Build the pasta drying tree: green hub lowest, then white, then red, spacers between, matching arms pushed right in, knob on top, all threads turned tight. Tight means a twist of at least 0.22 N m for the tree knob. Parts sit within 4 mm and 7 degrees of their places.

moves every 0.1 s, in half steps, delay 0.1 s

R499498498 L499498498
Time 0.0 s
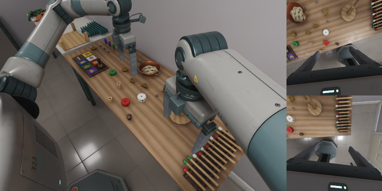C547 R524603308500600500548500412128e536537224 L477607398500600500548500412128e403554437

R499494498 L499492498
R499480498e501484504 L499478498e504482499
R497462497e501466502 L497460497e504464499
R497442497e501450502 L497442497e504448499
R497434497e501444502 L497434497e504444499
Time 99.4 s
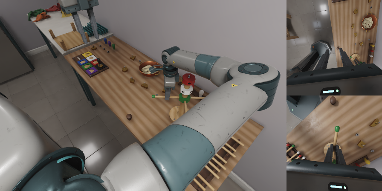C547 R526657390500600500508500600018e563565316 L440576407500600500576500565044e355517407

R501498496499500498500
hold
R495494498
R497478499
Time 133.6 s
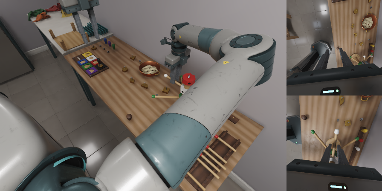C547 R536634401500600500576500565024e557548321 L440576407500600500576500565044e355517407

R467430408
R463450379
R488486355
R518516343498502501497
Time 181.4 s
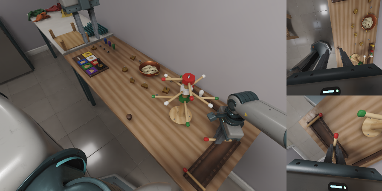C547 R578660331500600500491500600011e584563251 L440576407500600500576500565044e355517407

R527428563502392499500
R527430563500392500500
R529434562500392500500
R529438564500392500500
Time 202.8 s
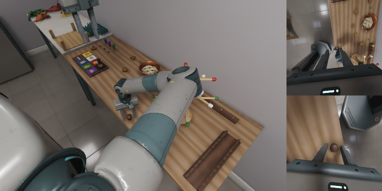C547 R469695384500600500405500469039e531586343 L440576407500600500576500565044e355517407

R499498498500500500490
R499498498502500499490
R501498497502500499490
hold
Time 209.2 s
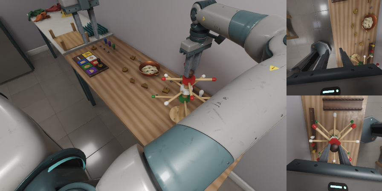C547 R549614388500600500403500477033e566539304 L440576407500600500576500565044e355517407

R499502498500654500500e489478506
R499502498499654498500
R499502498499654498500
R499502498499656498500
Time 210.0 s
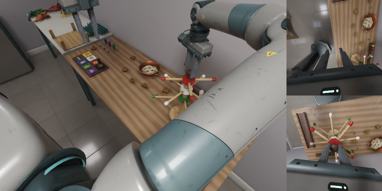C547 R549614388500600500490500600033e563531305 L440576407500600500576500565044e355517407

R499502498500654500500
R499502498500654500500
R499502498500648500500e477470513
R501502497498608501500
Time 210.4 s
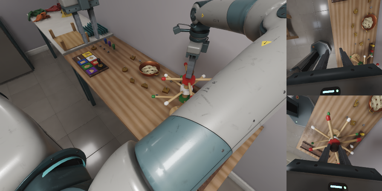C547 R549614388500600500560500580033e560526305 L440576407500600500576500565044e355517407

R501502497498562501500
hold
hold
hold
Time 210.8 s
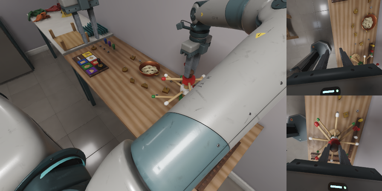C547 R549614388500600500579500561033e559524306 L440576407500600500576500565044e355517407

hold
R499498498500500500500
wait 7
R499500496500456500511
R501500496500412500500
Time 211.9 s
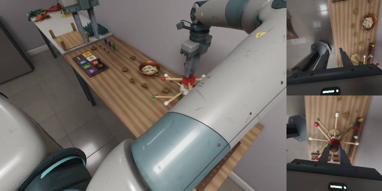C547 R549614388500600500579500562033e559524306 L440576407500600500576500565044e355517407

R501500496500376500500
R501500496500362500500
R499498496500358500500
R499498496500356500500e512532504
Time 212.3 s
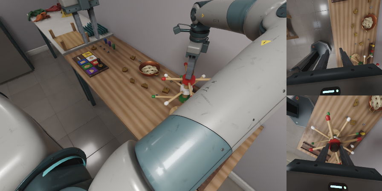C547 R550615388500600500515500599044e562529305 L440576407500600500576500565044e355517407

R499498498500356500500
R499498498500356500500
R499500498500356500500
R499498498500358500500
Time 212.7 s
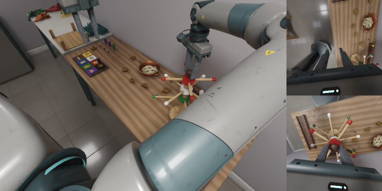C547 R549614388500600500448500585044e564534305 L440576407500600500576500565044e355517407

R499500498500358500500e508526504
R499498498501358502500
R499498496501356502500
R499498498501356502500
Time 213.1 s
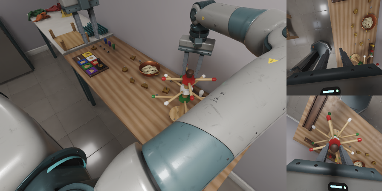C547 R550615388500600500403500523044e566538304 L440576407500600500576500565044e355517407

R499498498500356500500e504522505
R499500498500356500500
R499498498500356500500
R499498496500356500500
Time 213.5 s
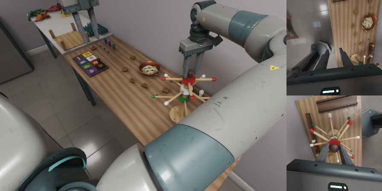C547 R550615388500600500416500446044e567541304 L440576407500600500576500565044e355517407

R499498496500358500500e503520503
R499498498500358500500
R499498498500356500500
R499498498500356500500
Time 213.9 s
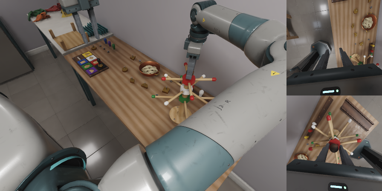C547 R550614388500600500480500402044e568544304 L440576407500600500576500565044e355517407

R499498498500356500500e501516504
R499498496500356500500
R499498496500356500500
R499498496500364500500
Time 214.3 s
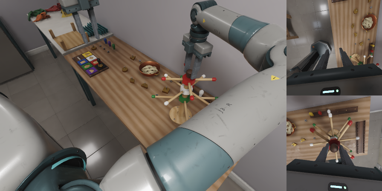C547 R550614388500600500557500418044e568546304 L440576407500600500576500565044e355517407

R499498498500402500500
R499498498500452500460
R497498499500524500460
R497498499500584500460e494490506
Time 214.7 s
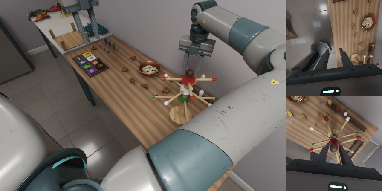C547 R549614388500600500589500455033e569548304 L440576407500600500576500565044e355517407

R501498497500626500490
R501498497500642500490
R501498497500648500490
R501498497500650500500e492482507
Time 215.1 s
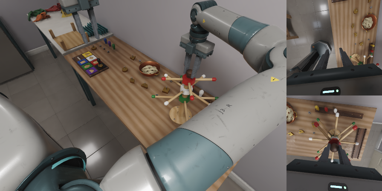C547 R549614388500600500534500406033e568546304 L440576407500600500576500565044e355517407

R501498496500650500500
R501498496500650500500
R501498496500650500500
R501498496500652500500e490480508
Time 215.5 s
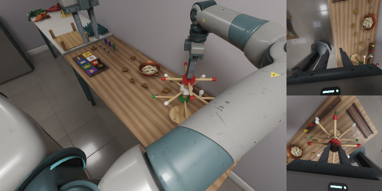C547 R549615388500600500453500412033e567543304 L440576407500600500576500565044e355517407

R501498496500652500500
R501498496500650500500
R501498496500650500500
R501498496500650500500
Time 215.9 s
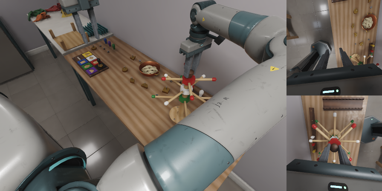C547 R549615388500600500406500466033e566539304 L440576407500600500576500565044e355517407

R501498496500650500500e488478509
R501498496500650500500
R501498496500650500500
R501498496500652500500
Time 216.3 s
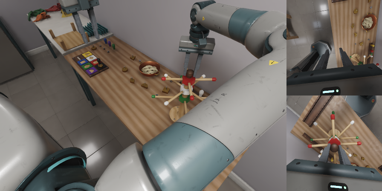C547 R550615388500600500417500555033e565535304 L440576407500600500576500565044e355517407

R501498496500652500500e484476510
R499498496500650500500
R499498496500650500500
R499498496500650500500
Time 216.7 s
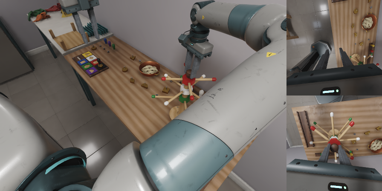C547 R550615388500600500486500599033e563531305 L440576407500600500576500565044e355517407

R499498496500650500500e481472511
R499498496500642500500
R499498496500604500500
R499498496500560500500
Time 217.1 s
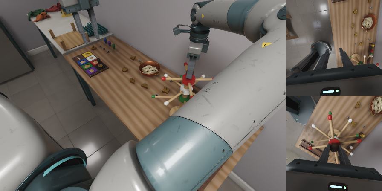C547 R550615388500600500559500581033e560526305 L440576407500600500576500565044e355517407

hold
hold
hold
hold
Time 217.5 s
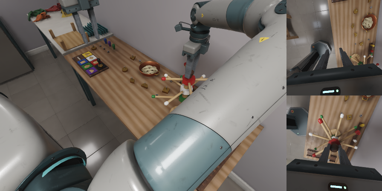C547 R549615388500600500567500574033e560526305 L440576407500600500576500565044e355517407

R499498496500458500511
R499498498500414500500
R501498497500380500500
R501498497500366500500
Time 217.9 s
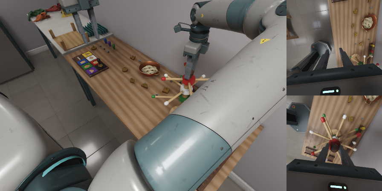C547 R549615388500600500545500589044e561528305 L440576407500600500576500565044e355517407

R501500497500362500500e512532504
R499498498500362500500
R499500498500362500500
R499498498500362500500
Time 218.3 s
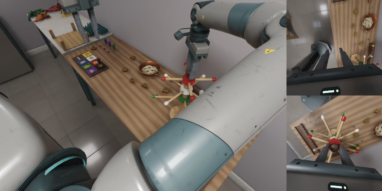C547 R550615388500600499471500596044e564533305 L440576407500600500576500565044e355517407

R499498498500360500500e508526504
R499498498500360500500
R499498498501360502500
R499500496501362502500
